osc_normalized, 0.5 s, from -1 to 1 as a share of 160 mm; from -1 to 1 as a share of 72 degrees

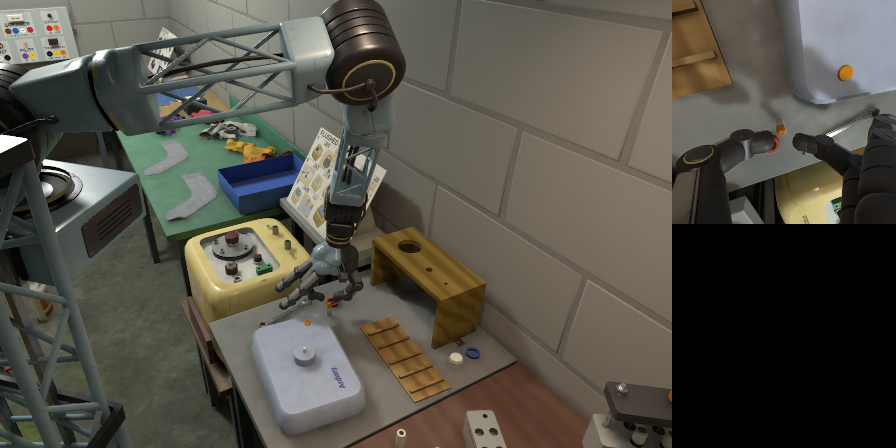R 499 -406 54, -5 12 -99, -37 92 13, 21, tips 0 -24 158, 30 118 163, 0 21 160, -30 125 157. Camera -456 -644 878, 83 19 -52, 23 -97 0

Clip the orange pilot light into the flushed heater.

[0.000, 0.001, -0.156, -0.004, 0.002, -0.008, 0.73, 0.000, 0.000, 0.000, 0.000, 0.013, -0.014, 0.000, 0.000, 0.000, 0.000, 0.000, 0.000]
